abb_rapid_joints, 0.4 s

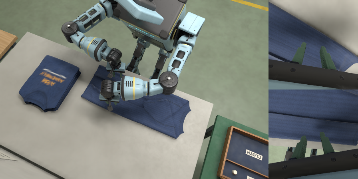R joints 116 22 -90 115 87 -89 68, 400 -35 887, 0 1 -100, 43 -90 -1, 36. L joints 119 12 -93 72 -89 87 -95, 580 40 886, 0 0 -100, 41 -91 0, 38. Torso joints 381. Base. Camera 857 369 1980, -35 -21 -91, -52 85 0
T_ROB_R: MoveAbsJ [116.0,21.7,-89.9,115.1,87.1,-89.4,68.1], vmax, fine, tool0;
T_ROB_R: g_MoveTo 36.1;
T_ROB_L: MoveAbsJ [118.8,12.0,-92.9,72.3,-89.3,86.9,-95.3], vmax, fine, tool0;
T_ROB_L: g_MoveTo 37.8;
Set_torso [380.5];
Set_base [0.0,0.0,0.0];

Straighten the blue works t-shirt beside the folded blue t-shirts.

T_ROB_R: MoveAbsJ [116.1,21.5,-89.9,115.2,87.1,-89.5,68.3], vmax, fine, tool0;
T_ROB_L: MoveAbsJ [118.9,12.3,-92.9,72.9,-89.3,86.9,-94.9], vmax, fine, tool0;
Set_base [17.4,-21.9,-12.0];
